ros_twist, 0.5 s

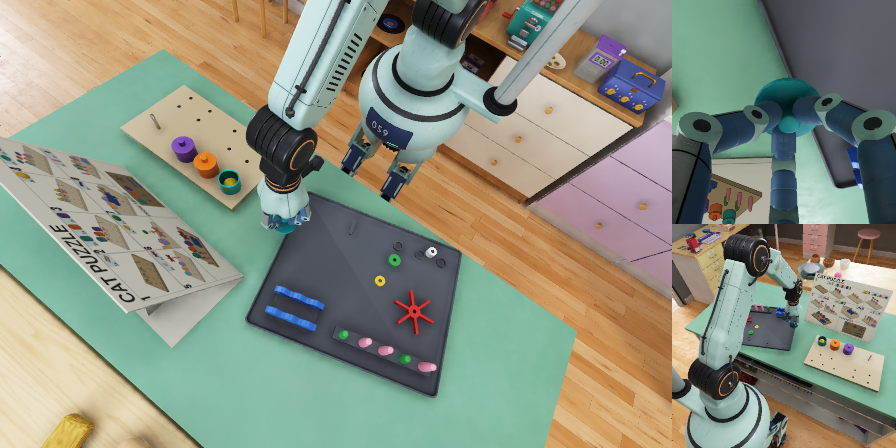R 487 -29 101, 1 0 -100, 59 81 0, 10, tips 0 -10 146, 14 8 146, -11 6 146. Base. Camera 697 154 688, -41 -13 -90, -57 81 14

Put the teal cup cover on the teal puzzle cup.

twist: {linear: {x: -0.019, y: -0.223, z: 0.001}, angular: {x: 0.01, y: 0.00, z: -0.03}}
gripper: {position: 0.000}
thumb: {thumb_x: 0.000, thumb_y: -0.002, thumb_z: 0.000}
index: {index_x: 0.002, index_y: 0.000, index_z: 0.002}
middle: {middle_x: -0.002, middle_y: 0.002, middle_z: 0.000}
cmd_vel: {linear: {x: 0.000, y: 0.000}, angular: {z: 0.000}}
